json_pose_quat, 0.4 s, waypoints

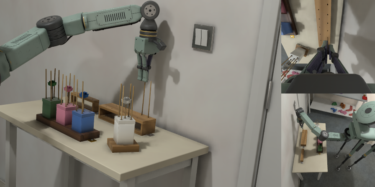R 811 -128 202, 0 0 -100, 100 2 0, 3. Base. Camera -317 -1263 520, 68 69 -23, 72 -68 8
{"arm": {"position": [0.811, -0.128, 0.202], "rotation": [0.002, -0.701, -0.713, 0.000], "gripper": 0.003}, "base": [0.000, 0.000, 0.000]}

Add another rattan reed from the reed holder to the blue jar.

{"arm": {"position": [0.789, -0.125, 0.248], "gripper": 0.000}}
